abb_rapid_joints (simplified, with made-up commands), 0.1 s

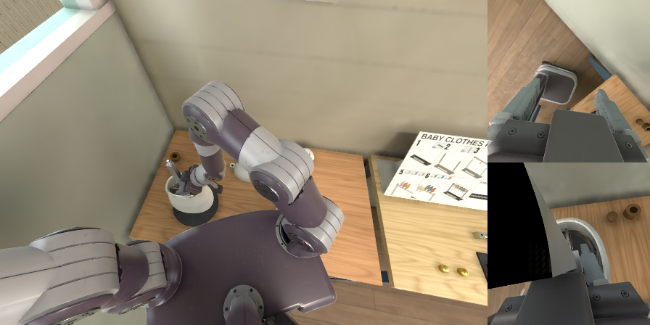R joints -37 41 18 119 -34 -40 2, 352 134 209, 23 62 -75, 94 -35 -1, 40. L joints 98 0 27 127 -1 24 1, 22 447 309, -1 4 -100, 99 14 -1, 94. Torso joints 753. Base. Camera 5 -15 911, 48 -13 -87, -27 -96 0
T_ROB_R: MoveAbsJ [-37.3,41.3,18.1,118.8,-33.8,-40.0,2.1], v10, fine, tool0;
T_ROB_R: g_MoveTo 40.3;
T_ROB_L: MoveAbsJ [98.2,-0.2,26.8,127.5,-0.8,23.8,0.6], v10, fine, tool0;
T_ROB_L: g_MoveTo 94.0;
Set_torso [752.6];
Set_base [0.0,0.0,0.0];

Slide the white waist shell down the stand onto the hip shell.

T_ROB_R: MoveAbsJ [-37.2,40.5,18.1,119.5,-33.9,-39.9,2.1], v40, fine, tool0;
Set_base [-0.1,0.3,0.0];
